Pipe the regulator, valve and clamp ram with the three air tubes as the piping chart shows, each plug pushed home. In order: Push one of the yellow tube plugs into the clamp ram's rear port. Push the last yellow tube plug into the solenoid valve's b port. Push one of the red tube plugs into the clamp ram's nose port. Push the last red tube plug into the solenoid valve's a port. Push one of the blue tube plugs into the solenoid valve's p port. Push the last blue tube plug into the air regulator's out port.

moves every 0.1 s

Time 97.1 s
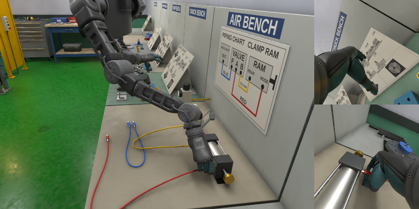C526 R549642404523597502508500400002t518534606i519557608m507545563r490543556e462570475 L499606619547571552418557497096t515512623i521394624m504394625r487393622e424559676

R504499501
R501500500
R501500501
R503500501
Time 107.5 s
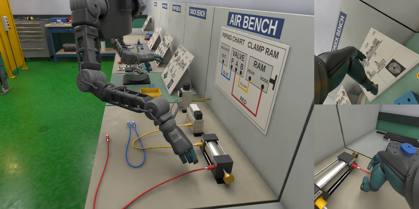C526 R531631410540590518536502407016t517525606i517569608m507544574r490540565e428581476 L499606619547571552418557497096t515512623i521394624m504394625r487393622e424559675

R465496519501481498500
R465497518501481499500e451487485
R465497518501481498500
R465498518501481498500
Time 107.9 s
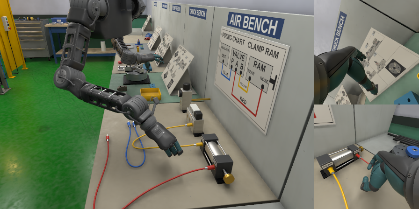C526 R516629419535589529560502420015t517526606i517569608m507543574r490540566e407577471 L499606619547571552418557497096t515512623i521394624m504394625r487393622e424559676

R465498518501481498500
R465499518501481499500
R465501518501481499500
R465502518501481499500
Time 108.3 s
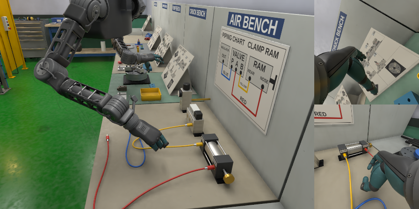C526 R501629427528588539580501440015t517526606i517569608m507543574r490540566e392569467 L499606619547571552418557497096t515512623i521394624m504394625r487393622e424559676

R465502518501482499500
R465503518501482500500
R465505518501481500500
R465505518501481500500
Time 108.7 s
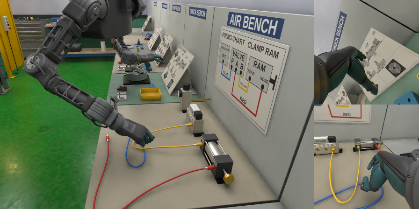C526 R485630435517587546593501464015t517526606i517569608m507543574r490540566e383564469 L499606619547571552418557497096t515512623i521394624m504394625r487393622e424559676

R465505518501482500500
R466506519500481500500
R466506519500481500500
R466506518501481500500
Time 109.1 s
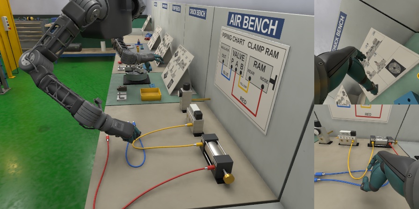C526 R469632443504587549600500491015t517526606i517569608m507543574r490540566e377562471 L499606619547571552418557497096t515512623i521394624m504394625r487393622e424559676

R466505518501482500500
R470505517500484500500
R474504514500486500500
R481503510501490500500
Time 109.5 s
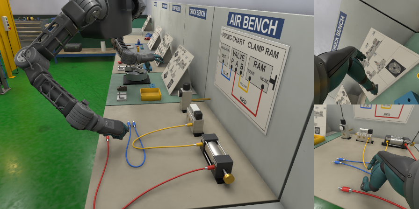C526 R456634450493587549599500515015t517526606i517569608m507543574r490540566e373559473 L499606619547571552418557497096t515512623i521394624m504394625r487393622e424559676

R488502506501493500500
R494501504
hold
hold
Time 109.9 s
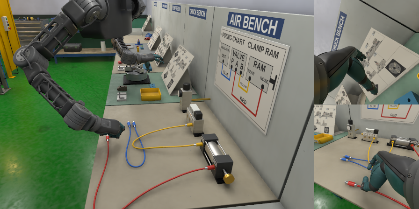C526 R452634452490586550598499521015t517526606i517569608m507543574r490540566e372559473 L499606619547571552418557497096t515512623i521394624m504394625r487393622e424559676

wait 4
R501500500
hold
hold
hold
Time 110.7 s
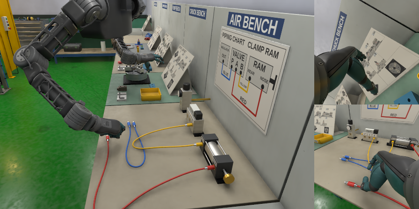C526 R452634452490586550598499521015t517526606i517569608m507543574r490540566e373559473 L499606619547571552418557497096t515512623i521394624m504394625r487393622e424559676

R495504507497499500500
R489509514493498499500
R482516523490498499500
R479522527489498498500
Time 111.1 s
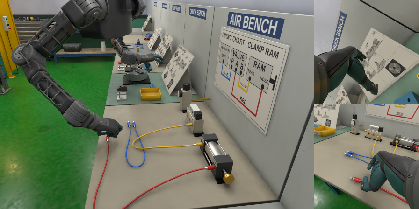C526 R447639458490591540597500524015t517526606i517569608m507543574r490540566e368558478 L499606619547571552418557497096t515512623i521394624m504394625r487393622e424559676

R484526521490498498500e487499523
R491528511493499499500e497503513
R497522503495500499500
R499514501
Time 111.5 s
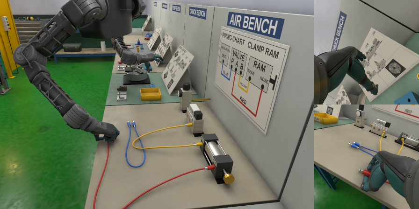C526 R443650463492595530597500525015t517526606i517569608m507543574r490540566e365559485 L499606619547571552418557497096t515512623i521394624m504394625r487393622e424559675

R500507501
hold
hold
R500501500t499500500
Rt499504500i500495500
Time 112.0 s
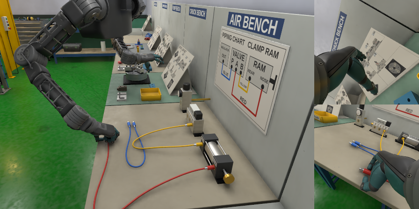C526 R443650463492595530597501525016t518525606i517568608m507543574r490540566e365559486 L499606619547571552418557497096t515512623i521394624m504394625r487393622e424559675

R500500500
R500498500t500504500i501495500
Rt500503500i501495500
Ri500495500
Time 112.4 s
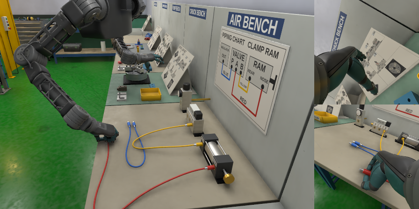C526 R443650463492595530597501525009t518529606i518563608m507543574r490540566e365559486 L499606619547571552418557497096t515512623i521394624m504394625r487393622e424559675

Rt500502500i500495500
Rt500503500i500495500
Rt500504500i501495500
Rt501503499i501496498
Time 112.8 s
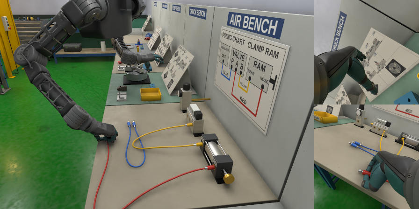C526 R444650463492595530597500525004t517531606i518558608m507543574r490540566e365559486 L499606619547571552418557497096t515512623i521394624m504394625r487393622e424559675

Rt501512494i502488492m500500497r500501498
Rt502520488i504481486r500500497
Rt503522486i505480485m500500497
Rt503523486i505478485m500500497r500500497
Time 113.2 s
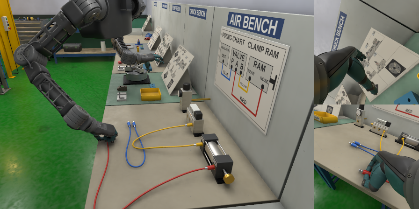C526 R443650463492595530597500525001t518534605i519557607m507543571r490540563e365559486 L499606619547571552418557497096t515512623i521394624m504394625r487393622e424559675

Rm500500497r500500497
Rm500500497
R500499500i505478484m500500497r500500497
R500493500
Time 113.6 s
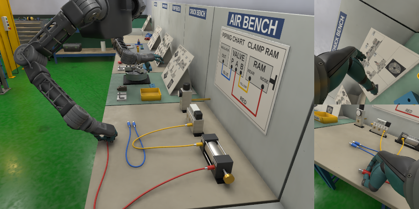C526 R444650463492595530597500525001t519534606i519557608m507544568r490540560e365559486 L499606619547571552418557497096t515512623i521394624m504394625r487393622e424559675

R501486501m500500497r500501497
R506478503500503502500
R513474505501507504500
R522477507502512505500i505478483m500501498r500501499
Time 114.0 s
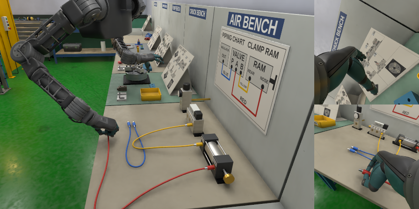C526 R446641464490595531598503520001t519534606i519557608m507544565r490541557e362555485 L499606619547571552418557497096t515512623i521394624m504394625r487393622e424559675

R529483510502515507500
R532488512503516508500
R533490511504517508500m500501499r500501499
R532492511504518508500
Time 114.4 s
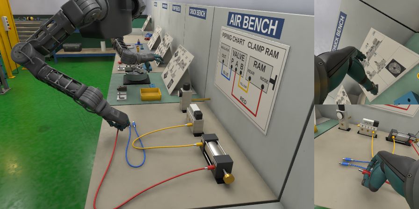C526 R459635468488592537599515497001t519534606i519557608m507545563r490542556e365557483 L499606619547571552418557497096t515512623i521394624m504394625r487393622e424559675

R531493511504518507500
R531494511504518505500
R531495510504518504500
R530496510503519503500
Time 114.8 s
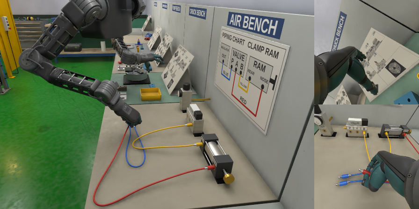C526 R473633473490589545593524472002t519534606i519557608m507545563r490543556e371565484 L499606619547571552418557497096t515512623i521394624m504394625r487393622e424559675

R529498510502519501500
R528500510500519498500
R527501510499519497500
R526501509497519496500
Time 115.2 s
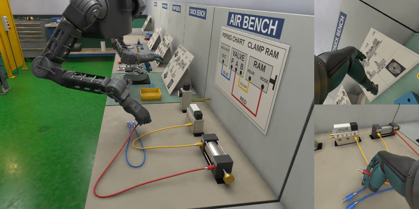C526 R485632478504588547582524448002t519534606i519557608m507545563r490543556e377574495 L499606619547571552418557497096t515512623i521394624m504394625r487393622e424559675

R525503509496519496500
R523505508494518496500
R522505509493518496500e514511534
R521506508492518496500e512508524
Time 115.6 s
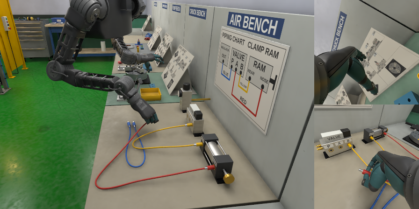C526 R497634481521591536565514426002t519534606i519557608m507545563r490543556e384580511 L499606619547571552418557497096t515512623i521394624m504394625r487393622e424559675

R520506507491517496500e514507523
R521506508491517497500e518507525
R521506509491517498500e521507525
R521507508491517498500e524507523
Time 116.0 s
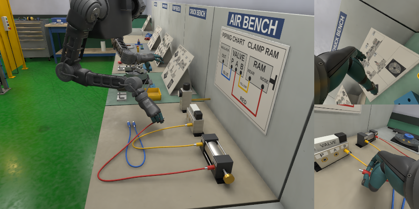C526 R506637484532593517545501411002t519534606i519557608m507545563r490543556e391583521 L499606619547571552418557497096t515512623i521394624m504394625r487393622e424559675

R522506508491517498500e526507519
R522506508491517499500e529508512
R522506508491517500500e530508505
R519505507492515500500e530508500
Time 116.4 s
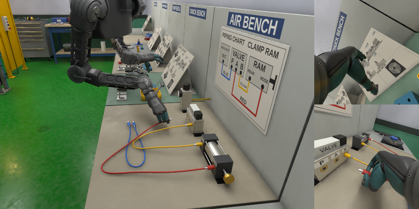C526 R514639486536593499524489404002t519534606i519557608m507545563r490543556e403587526 L499606619547571552418557497096t515512623i521394624m504394625r487393622e424559675

R516504506493513501500e527506497
R512504504495510501500e522505496
R509502502497506500500e515503496
R504501501498503501500e508501498
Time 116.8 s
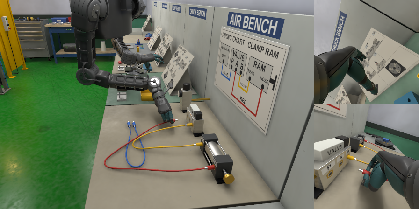C526 R521641488535592483507480402002t519534606i519557608m507545563r490543556e412589525 L499606619547571552418557497096t515512623i521394624m504394625r487393622e424559675

hold
R500500500500500500500
hold
hold
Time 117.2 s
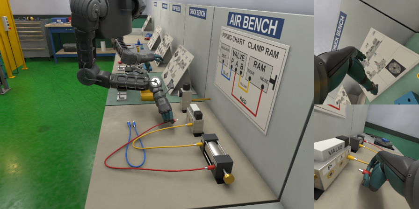C526 R521641488534592482506479402002t519534606i519557608m507545563r490543556e413589525 L499606619547571552418557497096t515512623i521394624m504394625r487393622e424559675

hold
hold
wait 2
R510499501500499504500t501522486i505477482e512503492
R520499502500499507500e525505484
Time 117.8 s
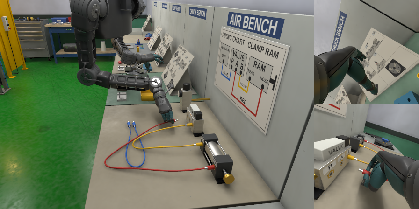C526 R522641488532593483508479402002t519534606i519557608m507545563r490543556e415589524 L499606619547571552418557497096t515512623i521394624m504394625r487393622e424559675

R528498501500499507500e532504481
R527499501500498506500e532502482
R520500501e524500486
R514500501e516499489
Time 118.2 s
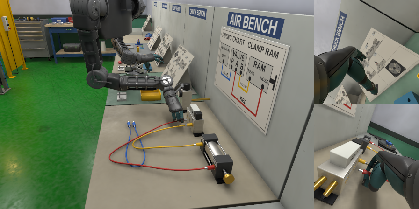C526 R533640489525595483511479403002t518534606i519557608m507545563r490543556e427590516 L499606619547571552418557497096t515512623i521394624m504394625r487393622e424559676

R509500502500500500500e511499491
R507500501e508500492
R505500501e506500492
R505500500e506500491
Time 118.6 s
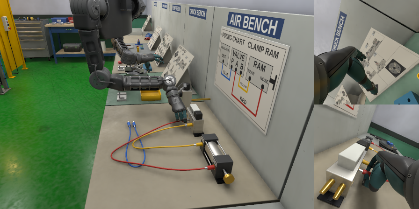C526 R536641489525595482511479403002t518534606i519557608m507545563r490543556e431590513 L499606619547571552418557497096t515512623i521394624m504394625r487393622e424559675

R504500500e506499491
R504500501e505499493
Re504499496
hold
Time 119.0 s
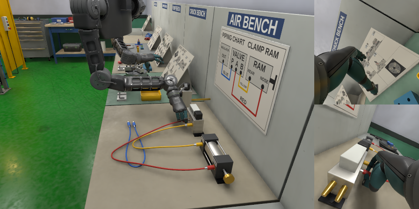C526 R537641489525595482511479403002t518535606i519557608m507545563r490543556e432590510 L499606619547571552418557497096t515512623i521394624m504394625r487393622e424559675

hold
R505499502500503500500
R507499503500506499500e513499499
R509498503501508498500e516498495
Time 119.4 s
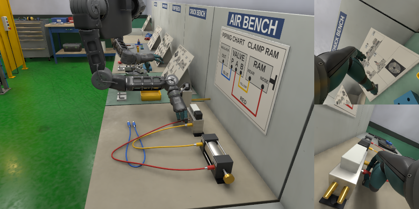C526 R538641489524595481506479402002t517535606i519557608m507545563r490543556e435589510 L499606619547571552418557497096t515512623i521394624m504394625r487393622e424559675

R509498502501509498500e518497494
R510498503500509498500e520496495
R511498503500509498500e520495495
R512497503501508498500e519495497
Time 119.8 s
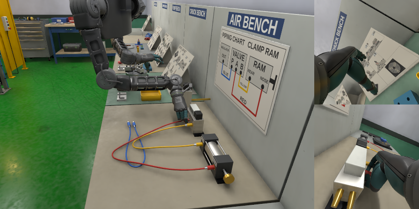C526 R539641489524595478493479402001t514535606i519557608m507545563r490543556e441588507 L499606619547571552418557497096t515512623i521394624m504394625r487393622e424559676

R513497503501506498500e517496499
R513497503500504498500e513497501
Rt508521486i505477483
hold
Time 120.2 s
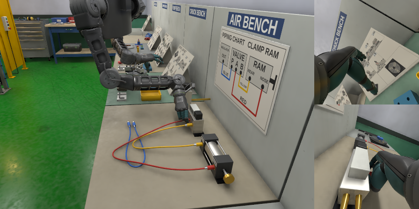C526 R540640490524594476486479403001t512535605i519557608m507545563r490543556e445587506 L499606619547571552418557497096t515512623i521394624m504394625r487393622e424559676

hold
R509497502
hold
R506497501500495500500
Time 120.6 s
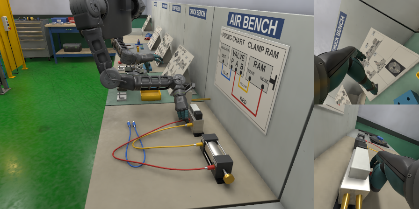C526 R540640490523594477486479403001t512536605i519557608m507545563r490543556e445587506 L499606619547571552418557497096t515512623i521394624m504394625r487393622e424559676

R502498500500490501500
R499499499500488502500
R498500499500489502500e488500483
R498500499500493501500
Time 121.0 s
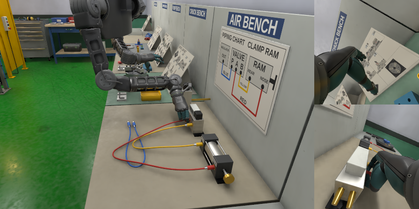C526 R540640489525595480502479402001t516535606i519557608m507545563r490543556e440588501 L499606619547571552418557497096t515512623i521394624m504394625r487393622e424559676

R498500499500497501500
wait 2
R499500499t503517490i504482488
R500500499t501506497i501493497
R501501499t500499500i500501500
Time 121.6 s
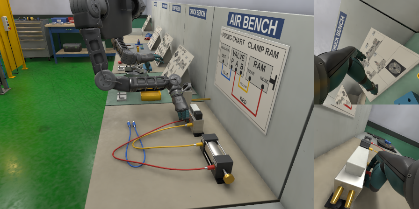C526 R540640489524595481504479402002t516534606i518558609m507545563r490543556e440588500 L499606619547571552418557497096t515512623i521394624m504394625r487393622e424559676

R501500499t500497500i500503500
R499498499500500499500t500495500i500504500
R496494499500500498500t500484500i498517498m500499505r500498504
R489487498500499496500t499477507i497526508m500498507r500497506e484500485
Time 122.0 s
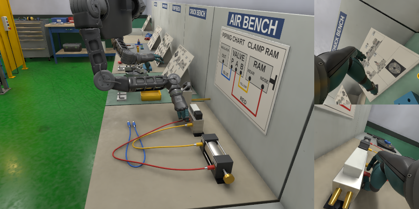C526 R539638489526595481503479402018t516524607i517569608m507544565r490542558e438588499 L499606619547571552418557497096t515512623i521394624m504394625r487393622e424559675

R482481498501497494500t499479514i497524515m500499508r500497507e473499478
R477482496503491494500t500486515i499513514m499500506r500499506
R476485497505486494500t500494509i500505507m499500505r500500504
R477488497507484495500r500501503
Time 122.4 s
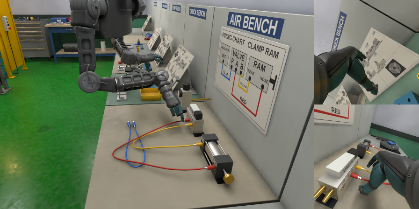C526 R530631488537593491516484403046t515505623i515588624m506544573r490540565e424587489 L499606619547571552418557497096t515512623i521394624m504394625r487393622e424559676

R479490497507483497500t500499501
R481492497507483498500
R481494497508483498500
R482496497508482499500e472474463
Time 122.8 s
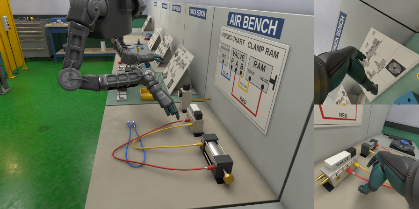C526 R521628488539591511540494409047t515505623i515589624m506543574r490541566e408580476 L499606619547571552418557497096t515512623i521394624m504394625r487393622e424559676

R483496497507482500500e477471462
R484496497507482500500e481469465
R483497498507482501500e483466467
R482498497506482501500e487464467
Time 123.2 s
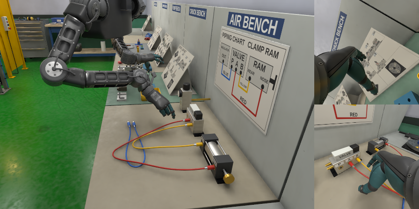C526 R513627487532590530563503422047t515505623i515589624m506543574r490541566e400567460 L499606619547571552418557497096t515512623i521394624m504394625r487393622e424559676

R483499497505482501500e491462468
R483500497504481501500
R483500497504481501500
R482502497503481500500
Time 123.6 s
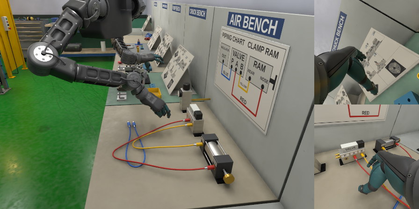C526 R506627486521588543582508443047t515505623i515589624m506543574r490541566e397551448 L499606619547571552418557497096t515512623i521394624m504394625r487393622e424559676

R482503497502481500500
R482504498501481500500
R483504498501481499500
R482505497501481498500
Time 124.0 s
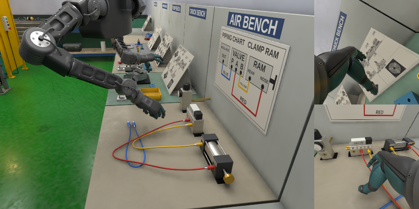C526 R497629486509587548595508469047t515505623i515589624m506543574r490541566e399538440 L499606619547571552418557497096t515512623i521394624m504394625r487393622e424559675

R483505497500482498500
R487504497500487499500
R492503499500492499500
R494503500500494499500
